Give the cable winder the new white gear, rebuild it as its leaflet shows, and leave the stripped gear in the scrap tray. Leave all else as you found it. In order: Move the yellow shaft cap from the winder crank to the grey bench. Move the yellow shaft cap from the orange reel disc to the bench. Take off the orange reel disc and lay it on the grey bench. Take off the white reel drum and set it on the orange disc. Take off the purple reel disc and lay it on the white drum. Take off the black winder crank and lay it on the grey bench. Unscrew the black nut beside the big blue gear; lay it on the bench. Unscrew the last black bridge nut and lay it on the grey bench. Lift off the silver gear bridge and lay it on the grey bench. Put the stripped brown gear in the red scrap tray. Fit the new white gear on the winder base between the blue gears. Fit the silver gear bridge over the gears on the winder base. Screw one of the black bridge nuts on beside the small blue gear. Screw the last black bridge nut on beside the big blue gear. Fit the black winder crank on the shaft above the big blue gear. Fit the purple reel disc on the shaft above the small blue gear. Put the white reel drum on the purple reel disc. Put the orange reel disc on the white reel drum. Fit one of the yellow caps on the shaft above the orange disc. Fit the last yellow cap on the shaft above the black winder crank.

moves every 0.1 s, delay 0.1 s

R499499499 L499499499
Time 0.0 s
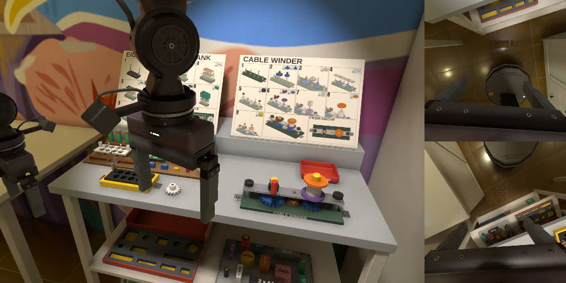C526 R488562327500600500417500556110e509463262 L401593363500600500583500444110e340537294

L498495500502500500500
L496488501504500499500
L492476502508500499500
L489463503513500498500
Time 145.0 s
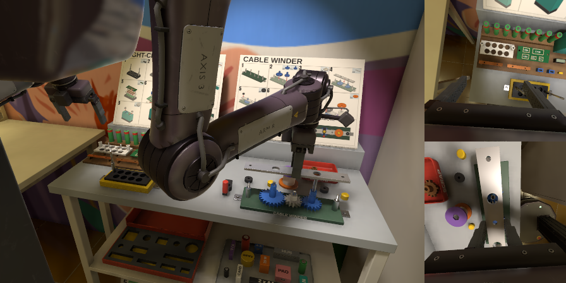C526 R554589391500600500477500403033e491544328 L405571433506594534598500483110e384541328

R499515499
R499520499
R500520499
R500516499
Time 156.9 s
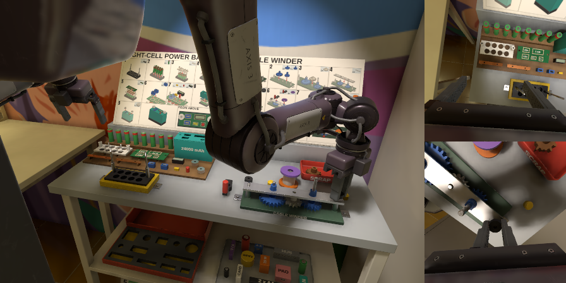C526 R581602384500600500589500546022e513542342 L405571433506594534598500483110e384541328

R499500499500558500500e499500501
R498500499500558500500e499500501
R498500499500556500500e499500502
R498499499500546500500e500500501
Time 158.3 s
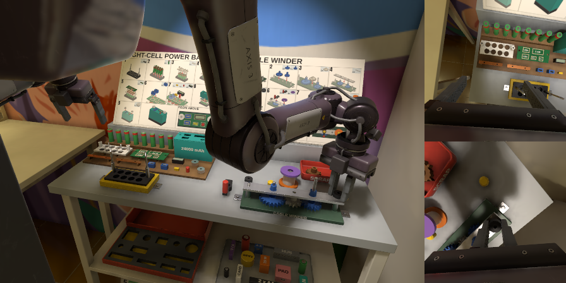C526 R581602384500600500559500419028e513542342 L406571433506594534598500483110e384541328

hold
R499499500500493500500
R499499500500481500500
R499499499500467500500
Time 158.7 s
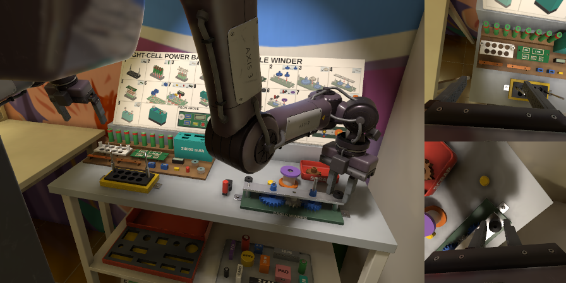C526 R581602384500600500563500422032e513542341 L406571433506594534598500483110e384541328

R499499499501453500500
R499499499501444500500
R499499499500442500500
R500499500500443500500
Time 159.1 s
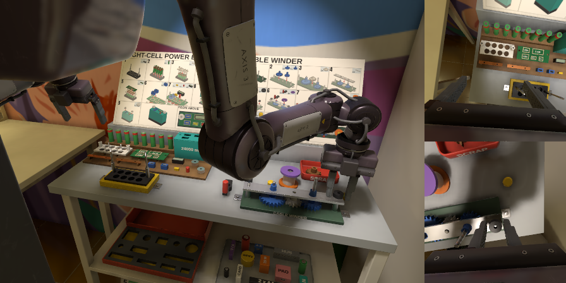C526 R581602384500600500598500478032e510543338 L406571433506594534598500483110e384541328

R500499500501443500500
R499500499501442500500
R499499499500442500500
R499499499500442500500
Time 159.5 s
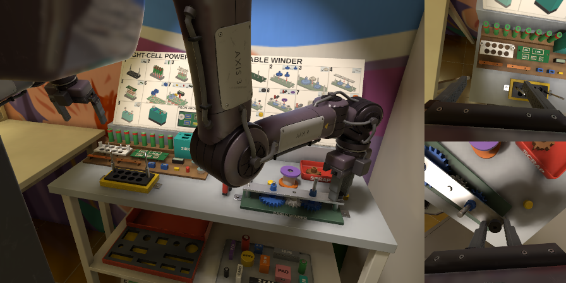C526 R581602385500600500578500563032e507544335 L406571433506594534598500483110e384541328

R499499499501442500500
R499499499501443500500
R499499500500443500500
R499499500500442500500
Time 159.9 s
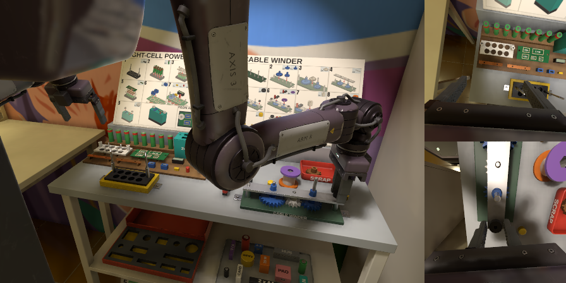C526 R581602384500600500500500600032e506544334 L406571433506594534598500483110e384541328

R499499499500442500500
R499499499500442500500
R500499500500442500500
R500499499500442500500
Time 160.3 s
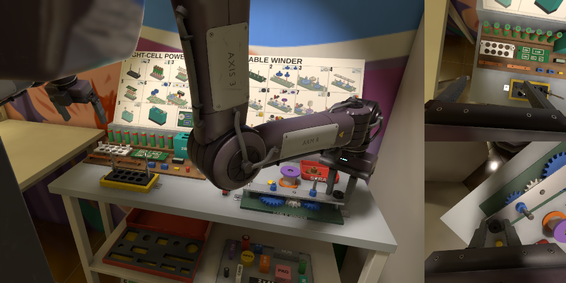C526 R581602384500600500421500562032e507544334 L406571433506594534598500483110e384541328

R499499499500443500500
R499499499500442500500
R499499499500442500500
R499499500500443500500
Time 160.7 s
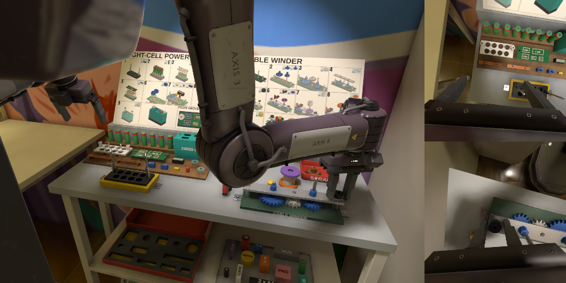C526 R581602384500600500403500477032e510543335 L406571433506594534598500483110e384541328

R500499499500443500500e518497506
R499499499500442501500e515497505
R499499500500442501500e506498503
R499499500500443500500e502500501
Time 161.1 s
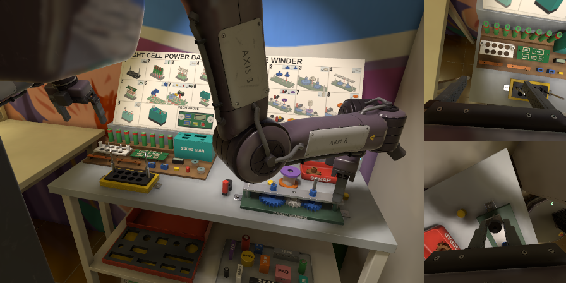C526 R581602384500600500457500410032e516542337 L406571433506594534598500483110e384541328

R498499499500442500500e500501500
R499498499500448500500e500500500
R499499499500460500500e501500500
R499499499500475500500
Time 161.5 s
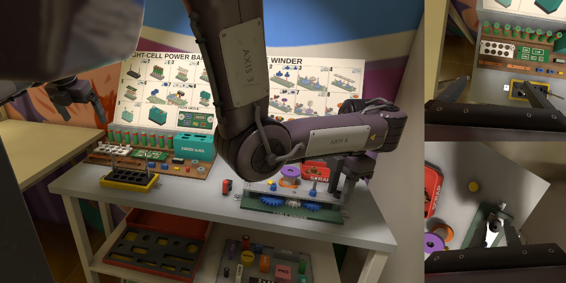C526 R581602385500600500540500408032e516542337 L406571433506594534598500483110e384541328

R499499499500490500500
hold
hold
R499499499501500500468
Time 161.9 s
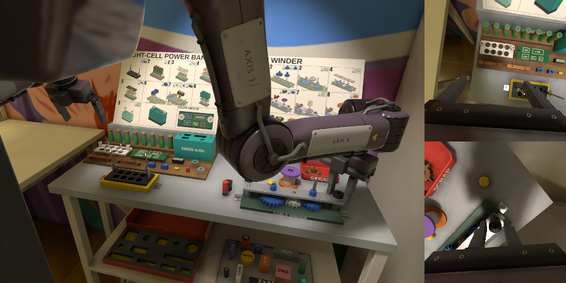C526 R581602384500600500559500420032e517542337 L406571433506594534598500483110e384541328

hold
hold
hold
hold
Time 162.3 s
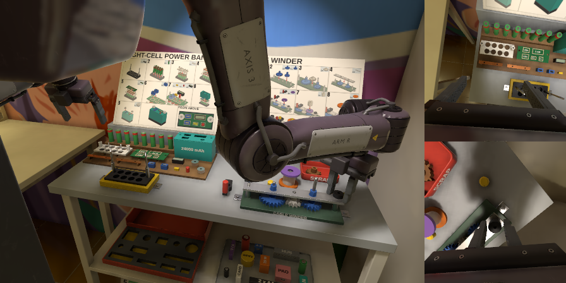C526 R581602384500600500559500420028e517542337 L406571433506594534598500483110e384541328

hold
R499499499500502500500
R499499499500513500500
R499499499500526500500
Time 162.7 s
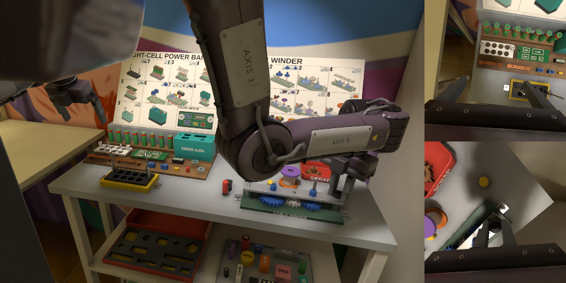C526 R581602384500600501556501417022e516542337 L406571433506594534598500483110e384541328

R499499499500540500500
R499499499500552500500
R499499499500558500500
R499499499500559500500
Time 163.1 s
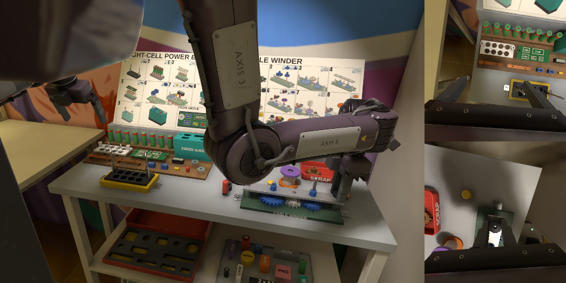C526 R581602384500600500493500400022e512543336 L405571433506594534598500483110e384541328

R499499499500558500500
R499499499500558500500
R499499499500558500500
R499499499500558500500
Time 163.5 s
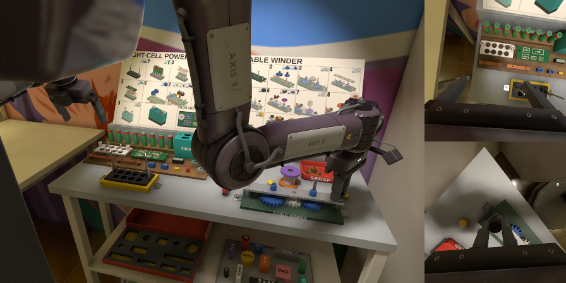C526 R581602384501600500417500444022e508544335 L406571433506594534598500483110e384541328

R499498499500557500500
R499498499501558500500
R499498499501558500500
R499498499500558500500
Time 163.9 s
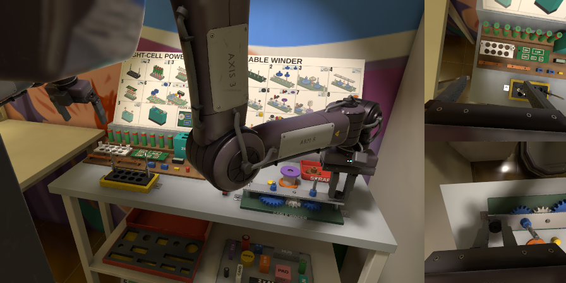C526 R581602384500600500405500530022e506544334 L406571433506594534598500483110e384541328

R499498499500558500500
R499498499501558500500
R499498499501557500500
R499498499500557500500
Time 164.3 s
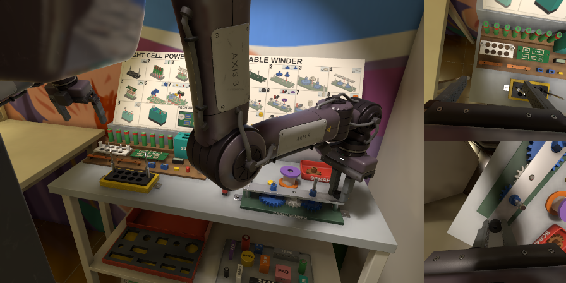C526 R581602384500600500464500593022e506544334 L406571433506594534598500483110e384541328

R499498499500558500500
R499498499501558500500
R499498499500558500500e509497512
R499498499500558500500
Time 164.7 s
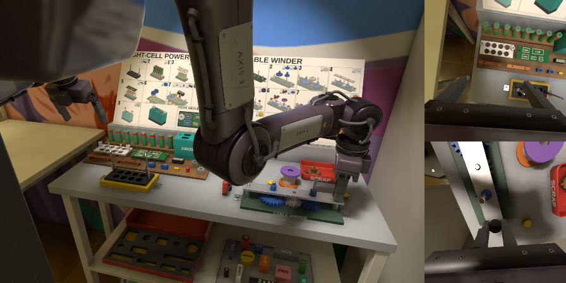C526 R581602384500600500550500587022e509544336 L406571433506594534598500483110e384541328

R499498499501558499500
R499498499500558499500
R499498499500558500500e505499508
R499498499500558500500e501500502
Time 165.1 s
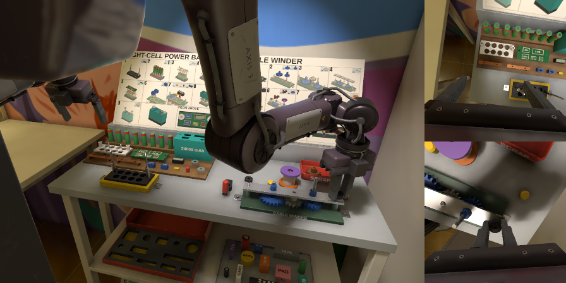C526 R581602384500600500599500514022e513542342 L406571433506594534598500483110e384541328

R499498499500557500500e501500501
R499498499500556500500e501500501
R499498499500546500500e501501499
R499498499500532500500
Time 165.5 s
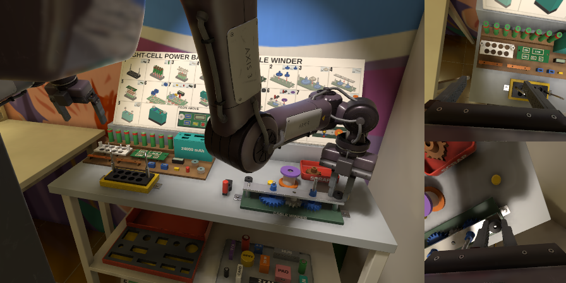C526 R581602384500600500576500435022e513542342 L406571433506594534598500483110e384541328

R499498499500517500500
hold
hold
R499498499500500500500
hold
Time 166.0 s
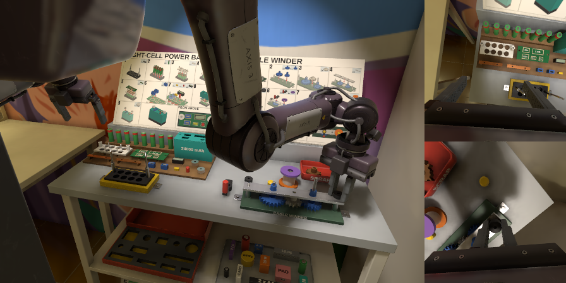C526 R581602384500600500559500420022e513542343 L406571433506594534598500483110e384541328

R499497499
hold
hold
R499497499500500500510
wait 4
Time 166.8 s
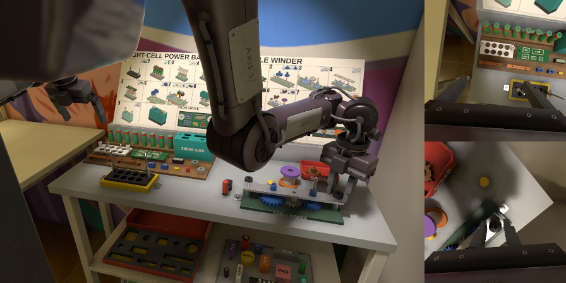C526 R581602385500600500559500420032e513542343 L406571433506594534598500483110e384541328

hold
R499500500500493500500
R499499500500481500500
R499499499500467500500
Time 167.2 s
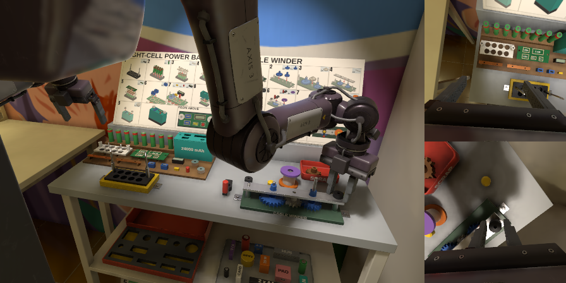C526 R581602385500600500566500425032e513542342 L406571433506594534598500483110e384541328

R499499498500453500500
R499499498500445500500
R499499499501442500500
R499499500501442500500
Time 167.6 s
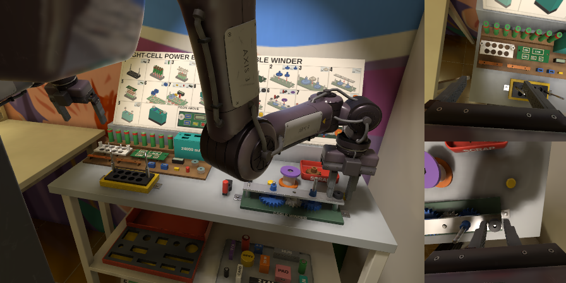C526 R581602384500600499599500489032e511543338 L406571433506594534598500483110e384541328

R499499500501442500500
R499499499500442500500
R499499499500443499500
R499500499501442500500
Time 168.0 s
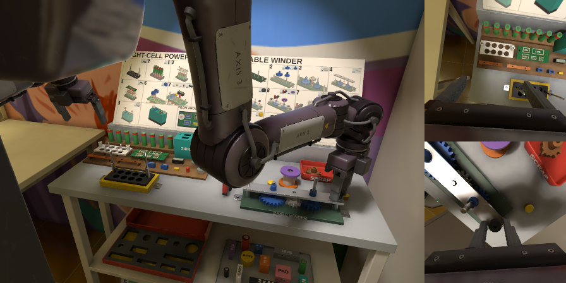C526 R581602384500600500570500571032e508544335 L406571433506594534598500483110e384541328

R499499499500442500500
R499499500500442500500
R499499500500443500500
R499499500500443500500
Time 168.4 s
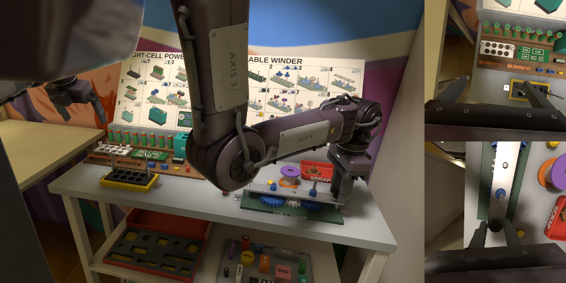C526 R581602384500600500488500599032e506544334 L406571433506594534598500483110e384541328

R499499499500442500500
R499499499500442500500
R499499499500443500500
R500499499500442500500
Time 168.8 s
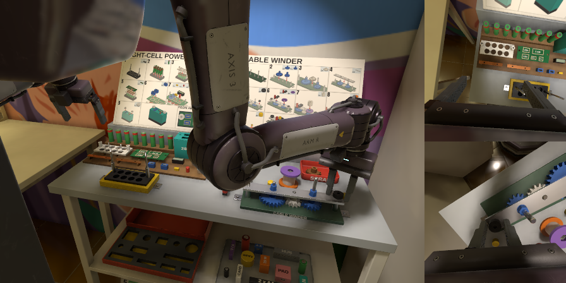C526 R581602384501600500415501553032e506544334 L406571433506594534598500483110e384541328

R499499499500442500500e511498507
R499499499500443500500
R500499499500442500500
R499499499500442500500
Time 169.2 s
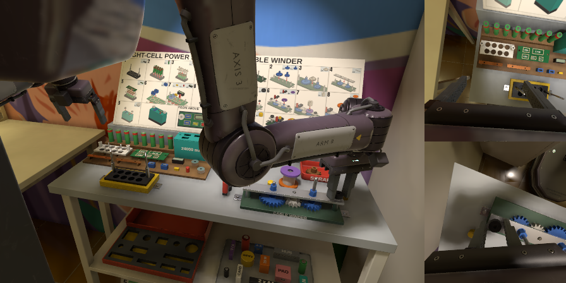C526 R581602384501600500406501467032e511543336 L406571433506594534598500483110e384541328

R499499500500442500500
R499499500500443500500e511497504
R499499499499443500500e504499503
R499499499499442500500e501499502
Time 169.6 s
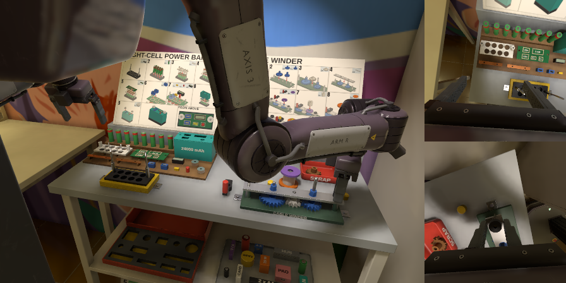C526 R581602384500600500467500406032e516542337 L406571433506594534598500483110e384541328

R499499499500442500500e500499501
R499499499500449500500e501499500
R499499499500460500500e500499500
R499498499500475500500
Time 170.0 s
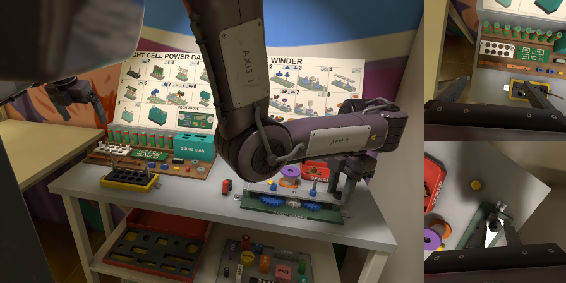C526 R581602384500600500546500411032e516542337 L406571433506594534598500483110e384541328

R499499499500490500500
R499499500500498500500
hold
hold
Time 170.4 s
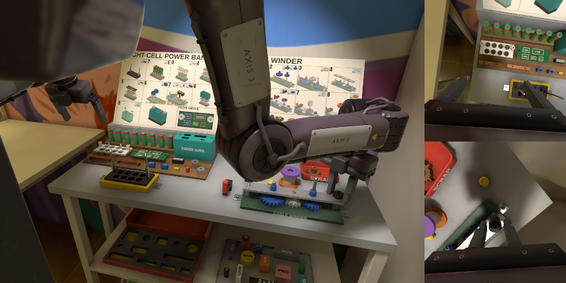C526 R581602385500600500560500420032e517542337 L406571433506594534598500483110e384541328

hold
R499499499501500500468
hold
hold
hold
